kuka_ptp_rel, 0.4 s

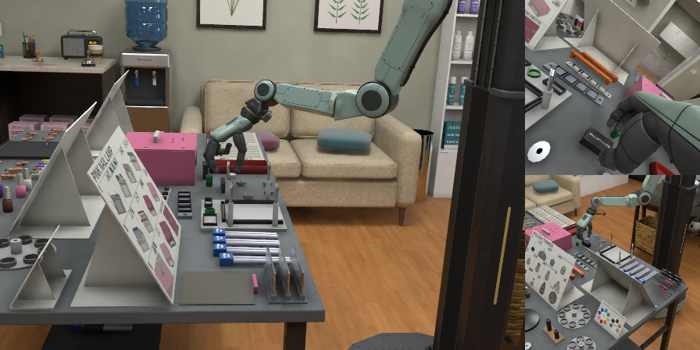R joints 34 15 78 22 -63 -39, 605 -248 71, 0 0 -100, 100 0 0, 44, tips 20 24 149, 31 87 150, 8 88 150, -14 48 80. Torso joints 748. Base. Camera 677 1608 577, -10 -96 -27, -100 9 4

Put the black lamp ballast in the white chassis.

PTP_REL {A1 -0.63, A2 -0.19, A3 -3.05, A4 0.34, A5 3.22, A6 -0.75}
GRIP(43.9)
